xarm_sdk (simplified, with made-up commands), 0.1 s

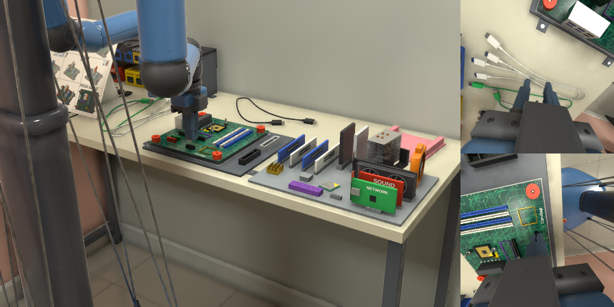R 322 -66 882, 0 0 -100, -100 0 0, 2. L 482 200 909, 0 0 -100, -97 -24 0, 29. Base. Camera -798 -1001 1489, 74 53 -42, 58 -82 -3
right.set_servo_cartesian([321.6, -65.9, 881.8, -179.8, -0.1, -89.8])
right.set_gripper_position(17)
left.set_servo_cartesian([482.0, 200.3, 909.0, -179.9, -0.3, -76.0])
left.set_gripper_position(266)
base.move(0.0, 0.0, 0.0)

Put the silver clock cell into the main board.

right.set_servo_cartesian([321.7, -65.9, 877.6, -179.7, 0.1, -89.9])
right.set_gripper_position(3)
left.set_servo_cartesian([481.7, 199.9, 909.2, -179.9, -0.3, -76.0])
base.move(0.0, -0.2, 0.0)
